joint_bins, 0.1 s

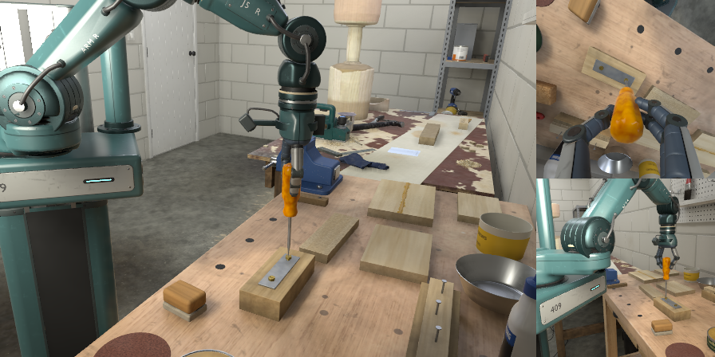R joints -18 -57 36 82 0 62 -89, 295 414 182, 0 0 -100, -96 28 0, 19, tips 0 -17 122, 10 18 122, -10 15 122. Torso joints 746. Camera 890 146 417, -88 33 -33, 34 94 3

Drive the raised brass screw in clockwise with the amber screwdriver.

128 128 129 128 128 127 128 10 128 128 128 128 128 128 128 128 128 128
